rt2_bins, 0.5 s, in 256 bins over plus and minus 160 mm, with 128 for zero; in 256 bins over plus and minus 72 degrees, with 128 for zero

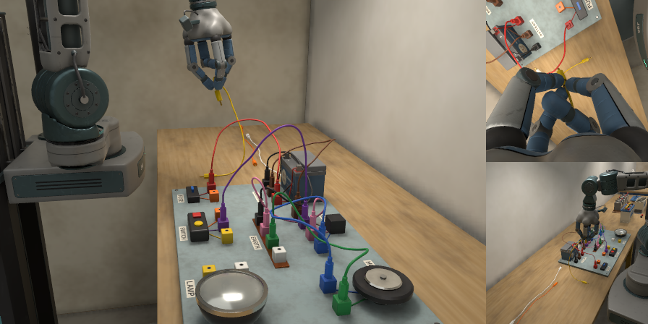R 353 -36 1109, 13 -2 -99, -26 96 -5, 0, tips 0 -20 157, 10 0 158, 0 -23 109, -10 0 158. Base. Camera 250 -1026 1247, 16 93 -32, 99 -17 1

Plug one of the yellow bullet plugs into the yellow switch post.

0 100 32 118 130 136 122 255 128 128 128 128 128 128 128 128 128 128 128 128 128 128 128
